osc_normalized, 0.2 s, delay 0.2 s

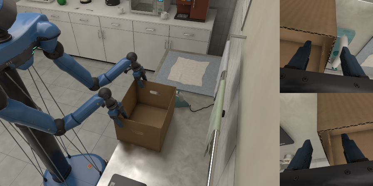R 511 140 230, 41 0 -91, 0 100 0, 64. L 509 517 228, 35 0 -94, 0 100 0, 64. Camera 936 -601 1256, -28 67 -68, 94 35 -4

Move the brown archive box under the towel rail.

[0.005, -0.003, 0.004, 0.000, 0.000, 0.000, 0.49, 0.002, -0.001, 0.001, 0.000, 0.000, 0.000, 0.49]
